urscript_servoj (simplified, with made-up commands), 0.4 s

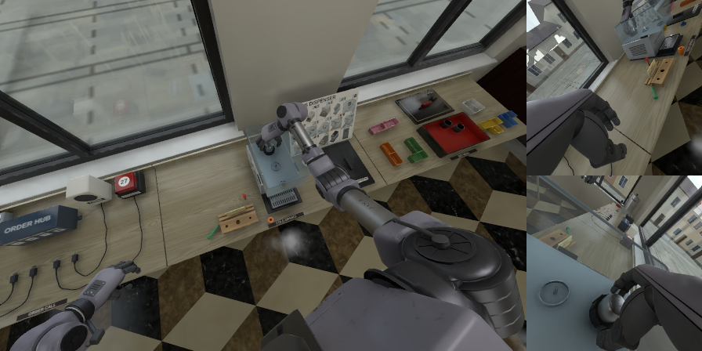R joints 32 18 66 49 -87 -70, 577 -326 205, 0 -1 -100, 42 91 -1, 66, tips 15 6 124, 24 88 125, 5 87 125, -11 40 66, -27 38 59. L joints -19 59 118 70 -53 -28, 390 389 248, 0 0 -100, -71 71 0, 31, tips 15 -24 124, 22 -69 126, 5 -69 125, -13 -70 122, -33 -70 110. Torso joints 613. Base. Camera 208 -33 942, 32 -22 -92, -57 -82 0
right: servoj([0.5600, 0.3057, 1.1601, 0.8595, -1.5168, -1.2236])
right: rq_move(79)
right: set_thumb([0.015, 0.006, 0.124])
right: set_index([0.024, 0.088, 0.125])
right: set_middle([0.005, 0.087, 0.125])
right: set_ring([-0.011, 0.040, 0.066])
right: set_little([-0.027, 0.038, 0.059])
left: servoj([-0.3290, 1.0251, 2.0518, 1.2259, -0.9188, -0.4822])
left: rq_move(174)
left: set_thumb([0.015, -0.024, 0.124])
left: set_index([0.022, -0.069, 0.126])
left: set_middle([0.005, -0.069, 0.125])
left: set_ring([-0.013, -0.070, 0.122])
left: set_little([-0.033, -0.070, 0.110])
set_torso([0.613])
set_base([0.000, 0.000, 0.0000])

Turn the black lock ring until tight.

right: servoj([0.7573, 0.2719, 0.7822, 0.8357, -1.6194, -1.6534])
right: rq_move(78)
right: set_index([0.025, 0.087, 0.125])
right: set_little([-0.027, 0.037, 0.058])
left: rq_move(175)
set_base([0.000, 0.000, -0.0001])
